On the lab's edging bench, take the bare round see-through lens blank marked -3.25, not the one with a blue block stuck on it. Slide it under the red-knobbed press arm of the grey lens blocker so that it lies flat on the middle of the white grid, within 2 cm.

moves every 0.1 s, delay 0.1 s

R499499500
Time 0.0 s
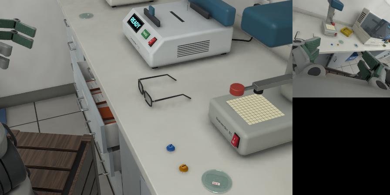C535 R433582416592537486491487401112

R501502497499501500500
R506506491497502500500
R512511486494505500500
R517515484493508502500
R522518484493512505500
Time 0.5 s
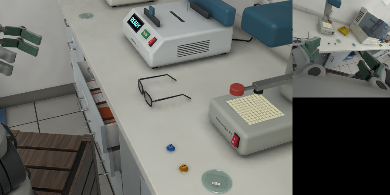C535 R437586412591536480486482403112

R527520484495514508500
R530520487497515509500
R532520491500515510500
R536520494503515511500
R541521494505514511500
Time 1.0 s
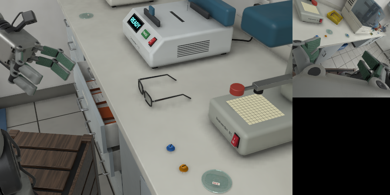C535 R453597406576547455465472411112

R545521494507512509500
R547520494508511506500
R549518494508508503500
R550517494507506502480
R550516493506505500500
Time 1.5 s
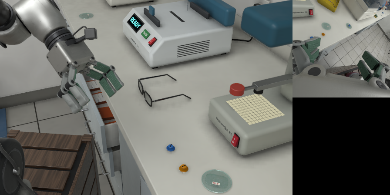C535 R481609403556563447449476417112

R550516493506504498500
R550517492505504497500
R549519492504505496500
R548521492502506495500
R547523492501507494500
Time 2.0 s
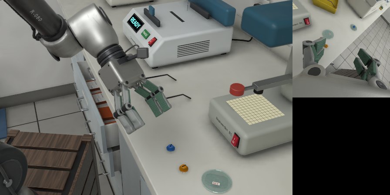C535 R507620398552565445439484422092

R546526492500509493500
R545528492499511491500
R542530492497511489500
R538529491496510488500
R534526492495507488500
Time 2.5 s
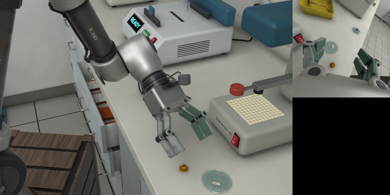C535 R528633394550557435425491435092

R529521493495505488500
R522516495496502490500
R516511497497501493500
R510507498498500495500
R506503499
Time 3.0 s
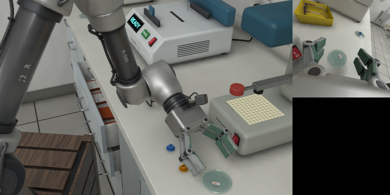C535 R541643391552544427419499441092

R502500500499499498500
R500499500
hold
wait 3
R499498500
R498497500
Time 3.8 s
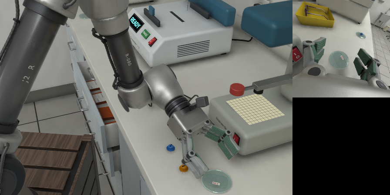C535 R542644391554542427420500440092

hold
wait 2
R499499499500500500490
R499500498
R499502497
R499503497
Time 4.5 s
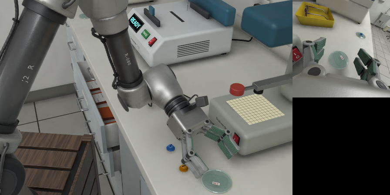C535 R542644391554542427420500440092

R499503497
R499503497
R499503497
R499503497
R499503497
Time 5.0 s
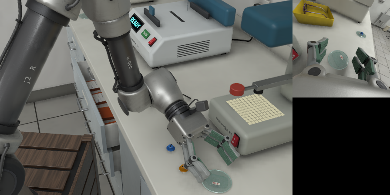C535 R542646390554542427420500440082

R499504497
R499503497
R499503497
R500503498
R500503498
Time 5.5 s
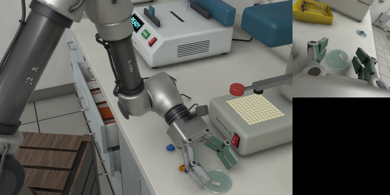C535 R542649388554542427420500440082

R500502498
R500501498
R500502498
R500502498
R500502498
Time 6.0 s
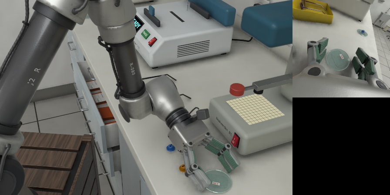C535 R542651388554542427420500440082

R499499500
hold
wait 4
R499498499500500500490
R499497499500500500490
R499497499500500500484
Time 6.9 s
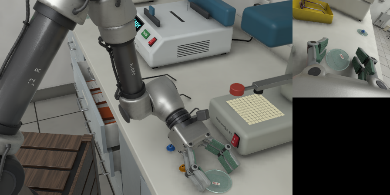C535 R542651387554542427420500440082

hold
hold
hold
hold
hold
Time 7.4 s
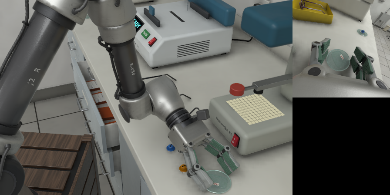C535 R542651387554542427420500440071

hold
hold
hold
R498493505500500500497
R498486511500501500500
R497479519500502500500
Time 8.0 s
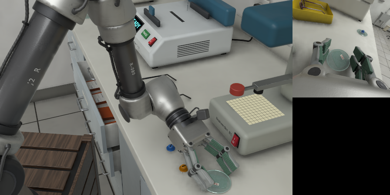C535 R542650388554542427420500440068

R495475526500503500500
R492472536500503500500
R490471542500504499500
R488471545500505499500
R487474547500505500500
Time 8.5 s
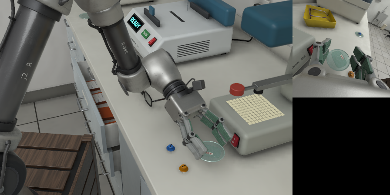C535 R539638403551542425417500444068

R489476549500505500500
R494479550499506500500
R506483549499507500500
R519488546500507500500
R533493538500506499500
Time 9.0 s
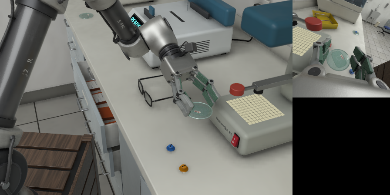C535 R535626429543542420412500453068

R543497529500505499500
R548500519499504500500
R548501511499503500500
R543502504500502499500
R536502499500501498500
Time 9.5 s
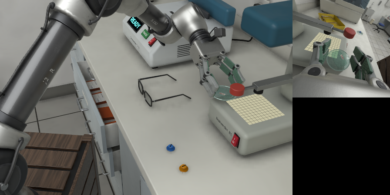C535 R556625444534543416408499461068

R527501496
R519501496500500499500
R512500496
R506500497
hold
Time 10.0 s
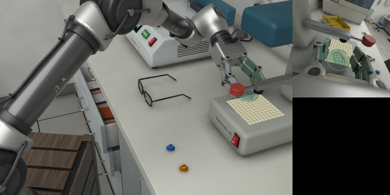C535 R569627444533543416407500463068

hold
hold
hold
R501500494
R503502489
R504503485
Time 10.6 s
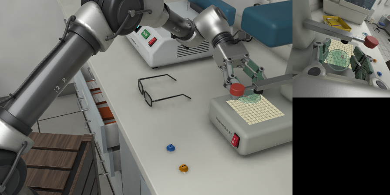C535 R570628442534542416407500463068

R504503485
R503503487
R502503489
R501502492
R501501495
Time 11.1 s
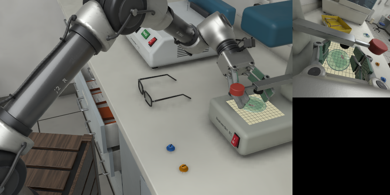C535 R573630436534542416407500463068

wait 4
R499500499
R499501499
R499498499
hold
hold
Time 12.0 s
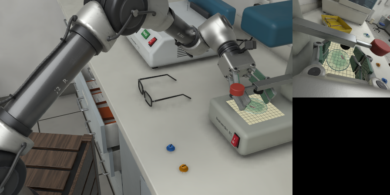C535 R573631435534542416407500463068

hold
hold
hold
R498498499500500500513
hold
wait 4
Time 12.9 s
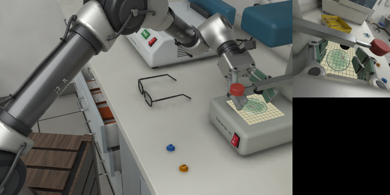C535 R573631435534542416407500463081

R499498500
R497496504
R495494510
R492490518
R490487524500500500531
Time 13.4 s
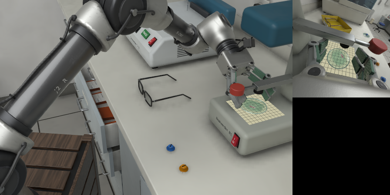C535 R572629438534542416407500463081

R487484529
R487483532
R488484530
R489486525
R491488518
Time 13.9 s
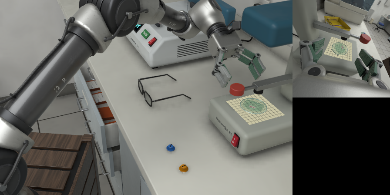C535 R566623452534542416407500463109

R494491512
R497495506
R498497502
hold
hold
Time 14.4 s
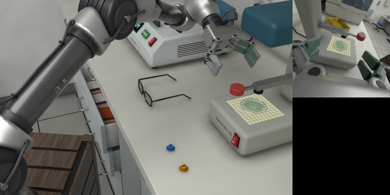C535 R564620459534542416407500463112

hold
hold
hold
R499498498
hold
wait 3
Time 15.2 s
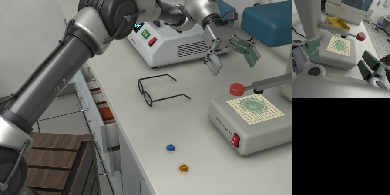C535 R564620458534542416407500463112

hold
hold
hold
hold
hold
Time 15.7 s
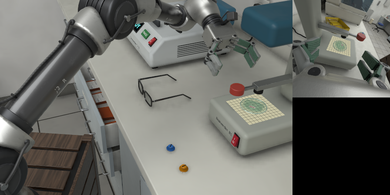C535 R564620458534542416407500463112

done
